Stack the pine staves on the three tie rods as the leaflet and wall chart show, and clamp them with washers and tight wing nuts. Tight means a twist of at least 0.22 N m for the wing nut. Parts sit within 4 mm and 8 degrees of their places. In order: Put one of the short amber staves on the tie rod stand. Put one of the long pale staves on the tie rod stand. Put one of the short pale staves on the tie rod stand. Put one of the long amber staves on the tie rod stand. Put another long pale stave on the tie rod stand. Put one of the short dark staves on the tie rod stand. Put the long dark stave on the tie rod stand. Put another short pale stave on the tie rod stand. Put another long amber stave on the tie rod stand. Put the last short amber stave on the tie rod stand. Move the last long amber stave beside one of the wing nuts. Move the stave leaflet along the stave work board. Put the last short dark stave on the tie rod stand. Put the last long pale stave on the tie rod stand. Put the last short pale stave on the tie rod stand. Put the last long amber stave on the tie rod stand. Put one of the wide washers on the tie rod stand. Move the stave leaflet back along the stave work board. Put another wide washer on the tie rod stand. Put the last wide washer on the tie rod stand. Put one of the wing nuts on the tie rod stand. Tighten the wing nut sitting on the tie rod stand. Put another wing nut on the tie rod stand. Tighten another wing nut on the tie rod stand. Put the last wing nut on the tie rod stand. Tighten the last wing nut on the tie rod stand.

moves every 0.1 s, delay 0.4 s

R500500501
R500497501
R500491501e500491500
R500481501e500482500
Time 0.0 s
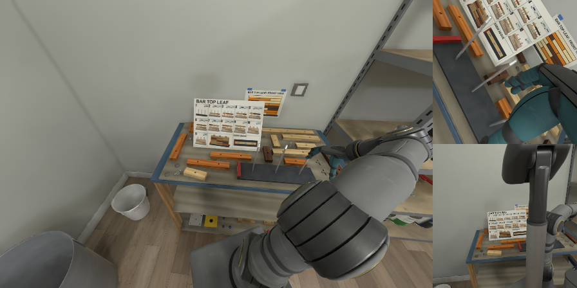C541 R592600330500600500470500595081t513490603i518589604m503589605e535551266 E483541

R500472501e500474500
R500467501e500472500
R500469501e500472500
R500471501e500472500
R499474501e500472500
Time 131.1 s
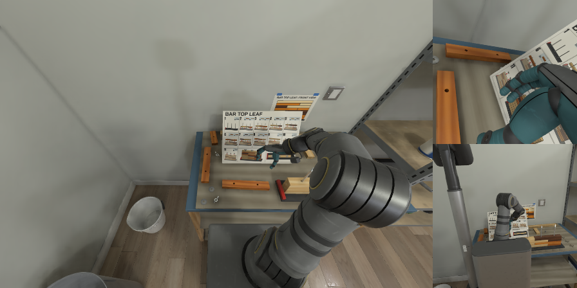C547 R552633343483597483426500568054t513506604i518572606m504572605e551551274 E500547

R436514526508476498500
R435511527508477498500
R436509528508479499500
R436510528507481499500
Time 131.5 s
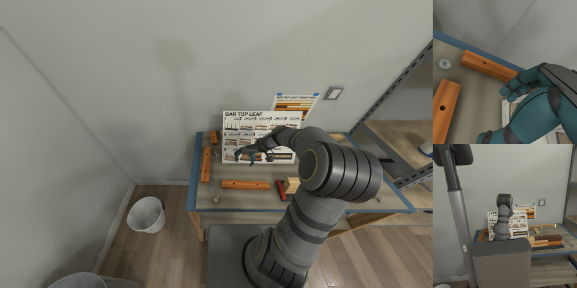C547 R529642351495599488407500538054t513506604i518572606m504572605e551555285 E500547

R440516528506485500500
R444525527
R455533522
R470538515
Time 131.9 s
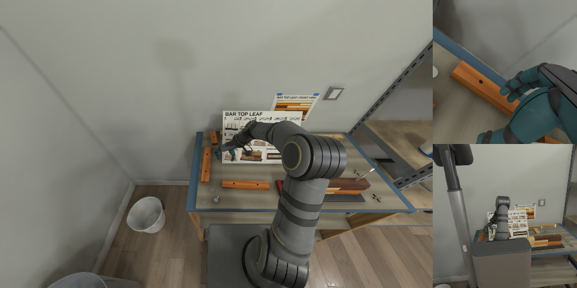C547 R507646360500600496401501512054t513506604i518572606m504572605e547561297 E500547

R485533508
hold
R500508501
hold
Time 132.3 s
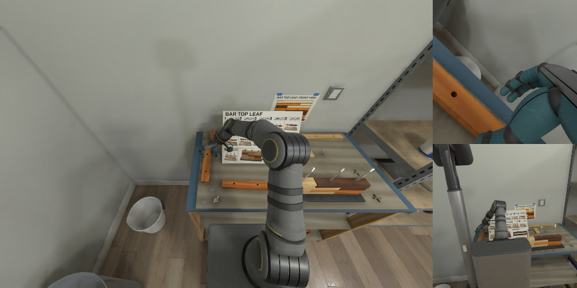C547 R490653367500600499400500501054t513506604i518572606m504572605e542569306 E500547

hold
hold
R501499501500499500500
hold
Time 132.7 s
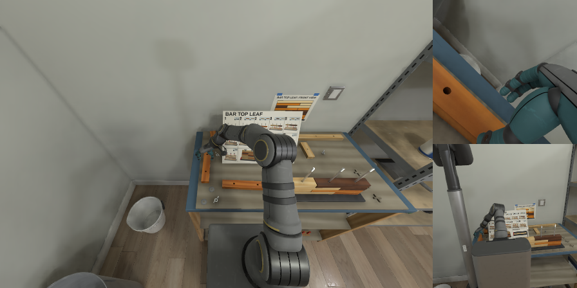C547 R486662369500600500400500502054t513506604i518572606m504572605e540575311 E500547

R502504501
R503511501
R503518502500501500500
R503523502
R502523501
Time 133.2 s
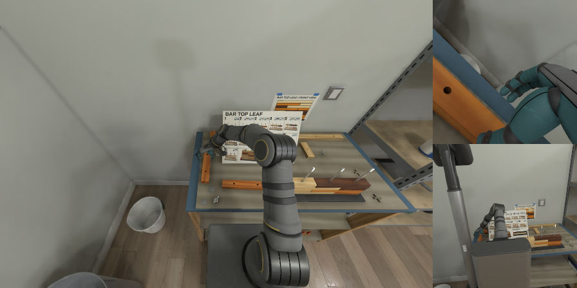C547 R486661370500600500400500501054t513506604i518572606m504572605e540575311 E500547

R501521500
R501515500
hold
hold
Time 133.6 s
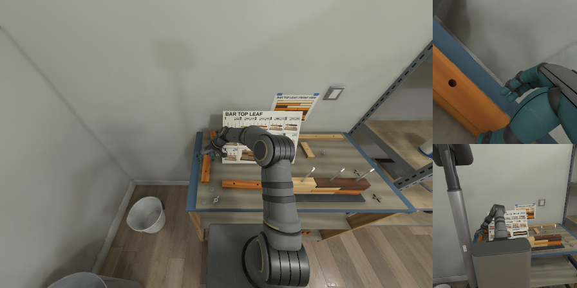C547 R487666370500600500400500501054t513506604i518572606m504572605e541578313 E500547

hold
hold
hold
hold
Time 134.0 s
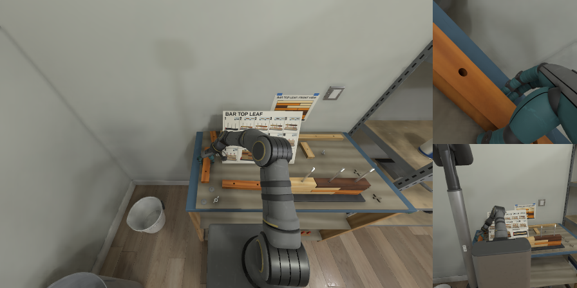C547 R487672370500600500400500502054t513506604i518572606m504572605e541581315 E500547

hold
R501499499
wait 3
Rt500504500i500498500m500497500
Rt500509500i500492500m500492500
Rt500513500i500489500m500488500
Rt500512500i500489500m500488500
Rt500511500i500488500m500494500
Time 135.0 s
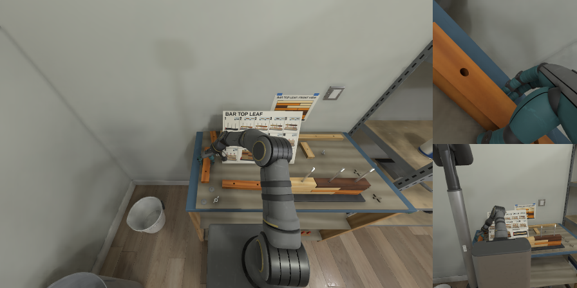C547 R487672370500600500400500502054t513506604i518572606m504572605e541581315 E500547

Rt500503499i500497499m500500499
Rt501512497i500493498m500498498
Rt502521495i499488497m500494498
R501499500t502522495i499487497
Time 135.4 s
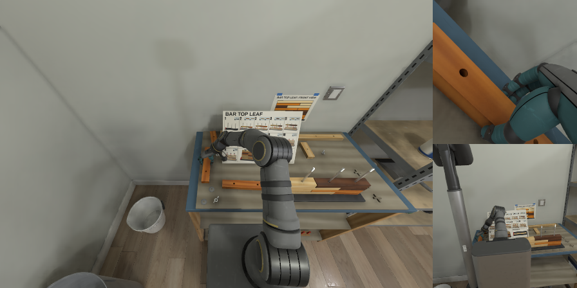C547 R487672370500600500400500502036t513514605i518562606m503563606e541580315 E500547

R501496500t502522494i499485496m500491498
R501492500
R501486500
R500481500
R500477500
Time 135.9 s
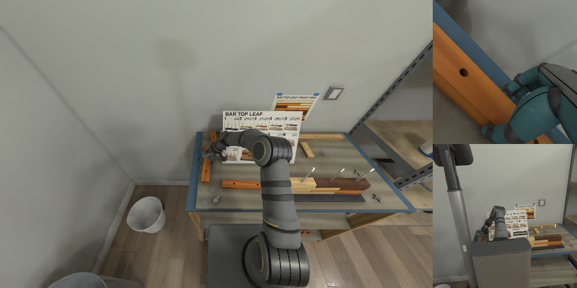C547 R487672370500600500400500502035t513516604i517563606m503563605e541581314 E500547

R500477500
R501483500
hold
hold
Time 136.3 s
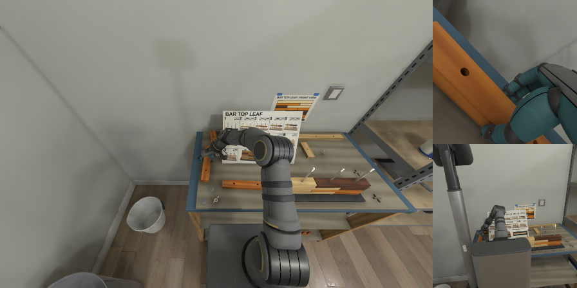C547 R487668370500600500400500502035t513515604i517562605m503562605e541578313 E500547

Rt501523495
hold
hold
R500485500
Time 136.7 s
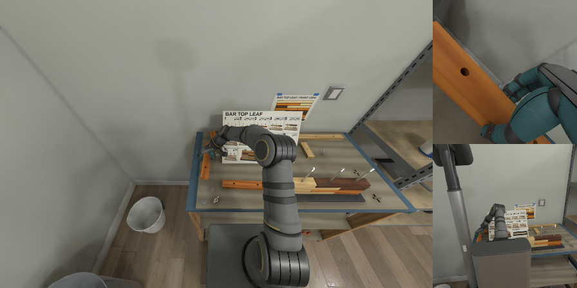C547 R488663370500600500400500502035t513515604i517562605m503562605e541576311 E500547

R501470500
R501451500
R502440499
R506433499
